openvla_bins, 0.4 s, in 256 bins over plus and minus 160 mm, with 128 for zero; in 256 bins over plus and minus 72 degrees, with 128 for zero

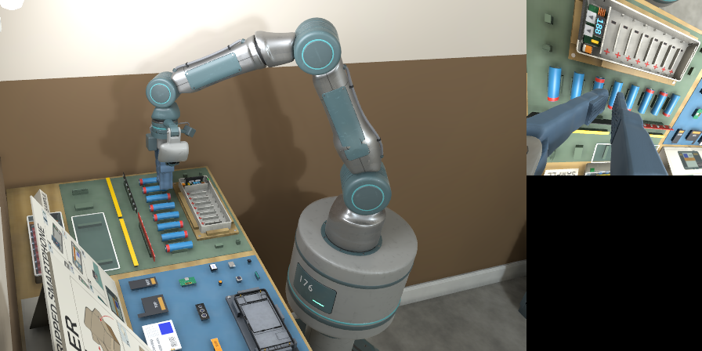R -251 21 1522, -5 92 40, 38 39 -84, 12. Base. Camera 958, 13 -82 -55

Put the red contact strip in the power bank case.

107 143 101 130 79 89 33 128 128 128
